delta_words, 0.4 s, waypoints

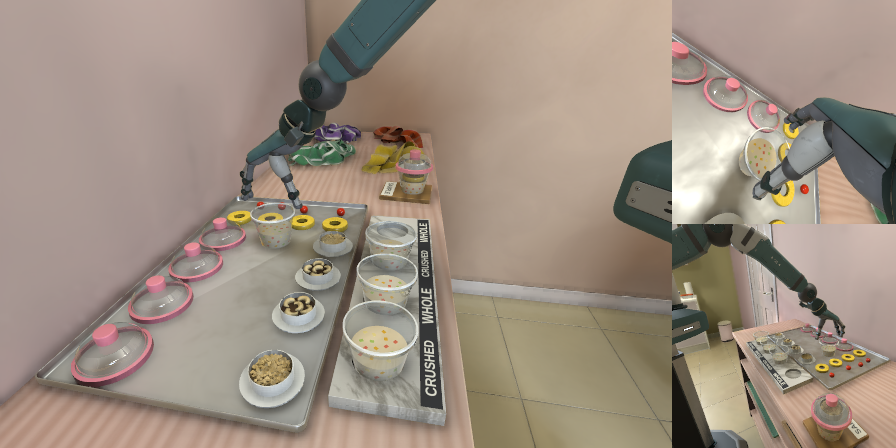R -132 273 636, 0 100 0, -91 0 42, 96, tips 15 -12 123, 21 106 124, 4 106 126. Base. Camera 375, -1 46 89, 100 2 0

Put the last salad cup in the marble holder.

R down 35 tipaway 0t500500500i500500500m500500500 B500500500
